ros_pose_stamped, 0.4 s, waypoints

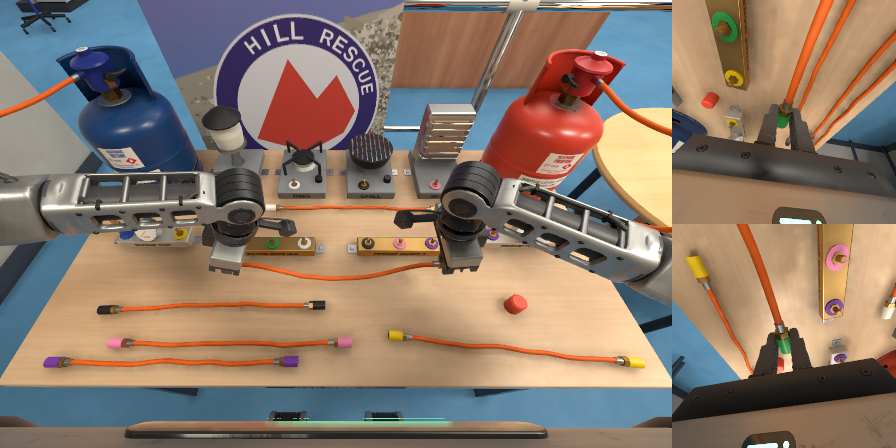R 363 -213 846, 0 -17 -99, 100 1 0, 17. L 364 207 846, 1 36 -93, -100 2 0, 17. Base. Head 0 54. Camera 113 0 1324, 58 0 -81, 0 -100 0
right_pose: {position: {x: 0.3631, y: -0.2130, z: 0.8465}, orientation: {x: 0.702, y: 0.707, z: -0.061, w: 0.061}}
right_gripper: {position: 0.0171}
left_pose: {position: {x: 0.3636, y: 0.2067, z: 0.8463}, orientation: {x: -0.687, y: 0.703, z: 0.130, w: 0.132}}
left_gripper: {position: 0.0171}
base: {forward: 0.0000, left: 0.0000, turn_left: 0.000}
head: {pan: 0.001, tilt: 0.949}

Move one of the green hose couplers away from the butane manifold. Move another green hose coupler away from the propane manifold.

right_pose: {position: {x: 0.3608, y: -0.2132, z: 0.7952}, orientation: {x: 0.699, y: 0.710, z: -0.060, w: 0.061}}
right_gripper: {position: 0.0004}
left_pose: {position: {x: 0.3612, y: 0.2107, z: 0.7954}, orientation: {x: -0.689, y: 0.701, z: 0.129, w: 0.134}}
left_gripper: {position: 0.0004}
base: {forward: 0.0002, left: -0.0001, turn_left: 0.000}
